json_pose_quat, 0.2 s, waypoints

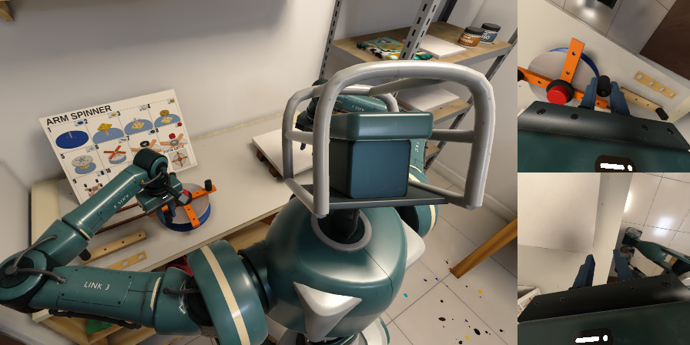R 390 -256 189, -1 0 -100, -92 -38 1, 34. L 398 240 117, 0 1 -100, -27 96 1, 23. Base. Camera -115 267 771, 59 -38 -71, -50 -87 5
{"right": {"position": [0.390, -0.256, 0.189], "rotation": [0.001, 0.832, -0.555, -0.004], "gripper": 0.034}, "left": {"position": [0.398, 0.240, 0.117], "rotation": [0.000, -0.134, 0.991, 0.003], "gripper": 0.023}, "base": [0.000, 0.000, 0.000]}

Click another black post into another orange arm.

{"right": {"position": [0.390, -0.257, 0.189]}, "left": {"position": [0.389, 0.195, 0.124], "rotation": [0.000, -0.134, 0.991, 0.001], "gripper": 0.015}}
